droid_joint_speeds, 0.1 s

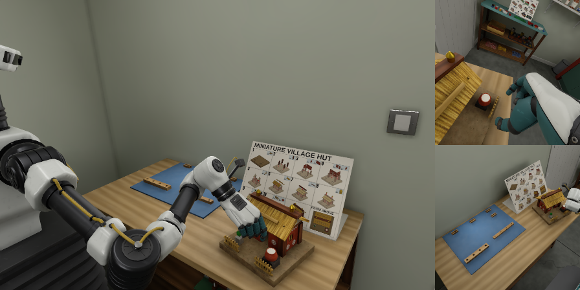R joints 1 65 113 26 -105 120, 392 -568 153, 24 -7 -97, -22 -98 1, 34, tips 15 13 124, 15 80 125, 6 43 74, -10 41 66, -21 39 60. Torso joints 322. Base. Camera -195 -898 665, 75 57 -33, 59 -81 -5

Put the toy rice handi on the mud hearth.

[-0.02, 0.02, 0.01, 0.02, 0.01, 0.02, 0.65, 0.000, 0.000, 0.000, 0.000, 0.000, 0.000, 0.000, 0.000, 0.000, 0.000, 0.000, 0.000, 0.000, 0.000, 0.000, 0.000, 0.000, 0.000, 0.00]
